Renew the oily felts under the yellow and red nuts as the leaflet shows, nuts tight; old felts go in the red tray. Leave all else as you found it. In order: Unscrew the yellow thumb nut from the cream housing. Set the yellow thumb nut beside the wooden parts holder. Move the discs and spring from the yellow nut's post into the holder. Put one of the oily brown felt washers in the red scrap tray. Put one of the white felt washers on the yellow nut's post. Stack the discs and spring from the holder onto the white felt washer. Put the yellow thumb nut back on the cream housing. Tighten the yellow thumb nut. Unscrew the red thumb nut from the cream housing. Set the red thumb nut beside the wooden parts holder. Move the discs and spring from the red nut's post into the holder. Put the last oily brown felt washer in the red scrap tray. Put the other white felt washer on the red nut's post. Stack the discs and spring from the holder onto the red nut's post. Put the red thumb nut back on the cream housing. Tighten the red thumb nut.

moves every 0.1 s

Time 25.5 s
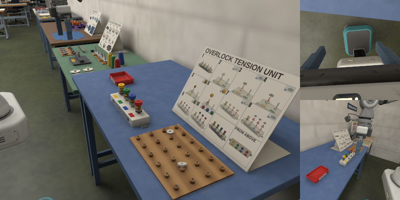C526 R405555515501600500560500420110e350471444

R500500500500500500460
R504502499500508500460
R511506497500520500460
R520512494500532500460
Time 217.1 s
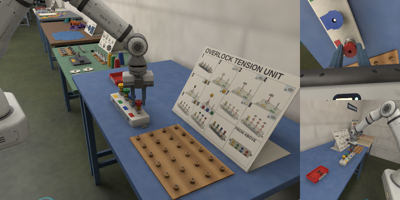C526 R488609454500600500599500513027e413495448

R500500500499551500500
R500500500499553500500
R500500500499553500500
R500500500499553500500
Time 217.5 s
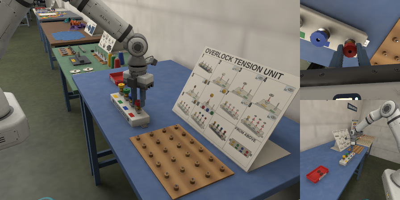C526 R488609454500600500575500434027e413495448

R500500500499552500500
R500500500499552500500
R500500500499553500500
R500500500499553500500
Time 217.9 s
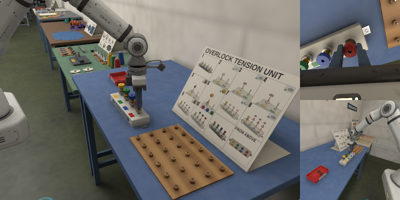C526 R488609454500600500515500401027e413495448

R500500500499553500500
R500500500499553500500
R500500500499553500500
R500500500499553501500
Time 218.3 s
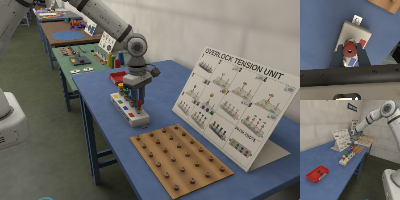C526 R488609454500600501432501427027e413495448

R500500500499552501500
R500500500499552501500
R500500500499553501500
R499500500499553501500
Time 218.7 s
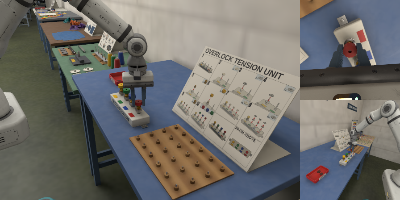C526 R488609454501600501401501487027e413495448

R499500500499553501500
R499500500499553501500
R499500500499553501500
R499500500500551501500
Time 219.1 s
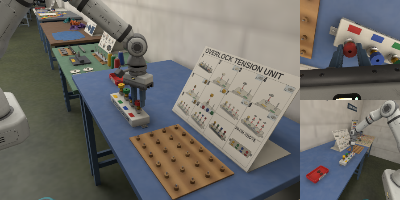C526 R488609454500600500428500569027e413495448

R499500500500542501500
R499500500500531501500
R499500500500517500500
R500500500500507500500
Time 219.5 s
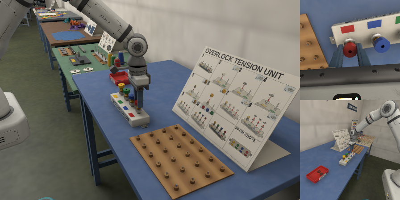C526 R488609454500600500464500593027e413495448

hold
hold
R499500500500501500514
R499500500500501500511
hold
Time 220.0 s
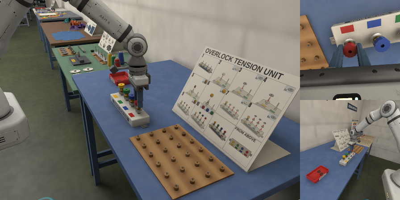C526 R488609454500600500467500594031e413495448

R500500500
R501499500
R500494500
R500489500
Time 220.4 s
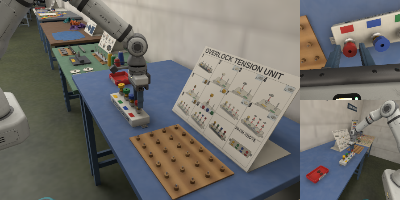C526 R488608454500600500467500595038e412495448

R500483500
R500478499
R495469497
R489462495500500500540
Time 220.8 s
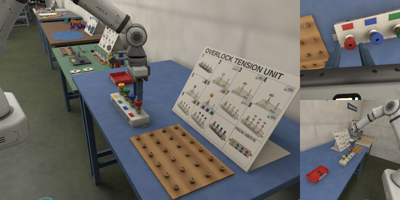C526 R487598454500600500467500595038e407491447

R481465491500500500540
R476474488500500501540
R475480488500500501540
R477482489500500500540
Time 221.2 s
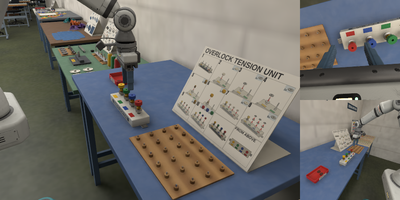C526 R478586449500600500467500595065e396483445

R482486492500500500540
R488490494500500501536
R495496497
hold
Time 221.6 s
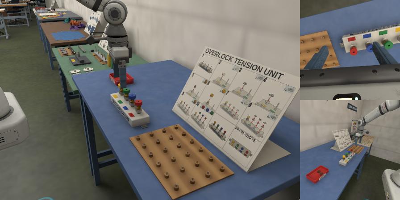C526 R472581447500600500467500595101e389480444

hold
hold
hold
hold
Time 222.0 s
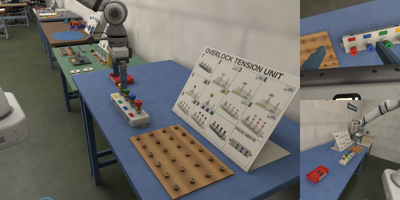C526 R472581447500600500467500595110e390480444

hold
hold
hold
hold
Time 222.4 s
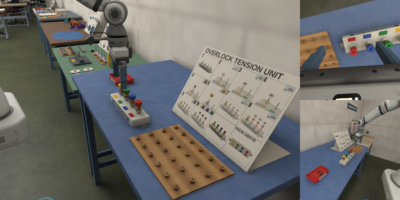C526 R472581447499600500467500595110e390480444

done
